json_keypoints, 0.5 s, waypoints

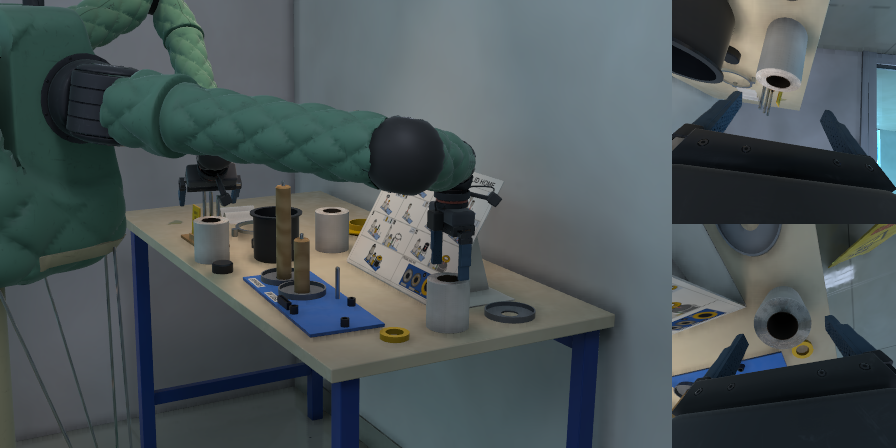R 686 -455 126, 0 0 -100, -32 -95 0, 108. L 545 200 165, 31 66 -68, -91 42 0, 110. Base. Camera -719 -1828 697, 61 75 -24, 78 -63 0
{"right": {"points": [686.0, -455.3, 246.3, 706.6, -394.4, 126.4, 665.1, -515.5, 126.1]}, "left": {"points": [507.6, 120.7, 247.2, 485.6, 227.6, 165.3, 603.6, 173.1, 165.6]}, "base": [0.0, 0.0, 0.000]}

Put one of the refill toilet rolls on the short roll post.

{"right": {"points": [686.3, -455.3, 246.2, 706.8, -394.3, 126.3, 665.3, -515.4, 126.0]}, "left": {"points": [551.8, 163.7, 223.0, 519.4, 268.5, 141.7, 642.2, 225.8, 141.7]}, "base": [0.0, 0.1, 0.001]}
